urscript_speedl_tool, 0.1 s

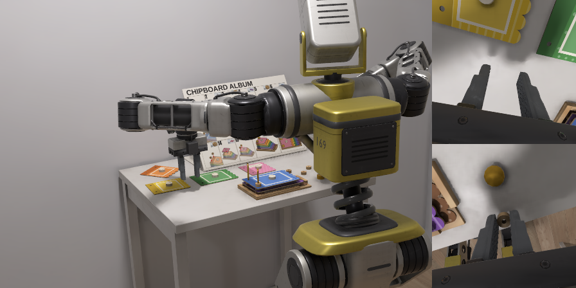R 317 613 1695, 0 100 0, 95 0 31, 17. L -113 595 1685, 0 100 0, 90 0 43, 36. Base. Camera 653, -2 29 96, 100 5 0

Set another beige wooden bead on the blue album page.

speedl(in_tool([0.033, -0.123, -0.190, 0.02, 0.01, -0.08]), a=5) # right
rq_move(234) # right
speedl(in_tool([0.000, 0.000, 0.000, 0.00, 0.00, 0.00]), a=5) # left
rq_move(171) # left
set_base([0.000, 0.000, 0.00])
